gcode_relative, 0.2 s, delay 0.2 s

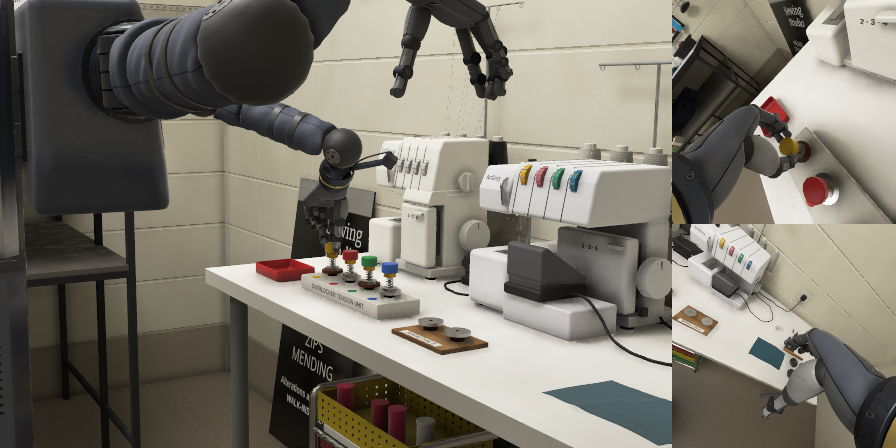R 381 -362 1138, 0 0 -100, 100 0 0, 96, tips 15 -12 123, 21 106 124, 4 106 125, -13 107 122, -28 104 102. L 554 318 835, 0 0 -100, -13 -99 0, 25, tips 16 -26 124, 24 -67 125, 6 -66 125, -10 -43 56, -22 -41 51. Base. Camera -169 -1252 1134, 42 90 -15, 91 -42 1

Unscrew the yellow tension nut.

T2 G91 G1 X0.0 Y0.0 Z0.0 A-0.1 B0.1 C-21.0 S32.0
T2 M100 (thumb) 0.0 1.1 0.1
T2 M100 (ring) 0.0 -0.5 1.4
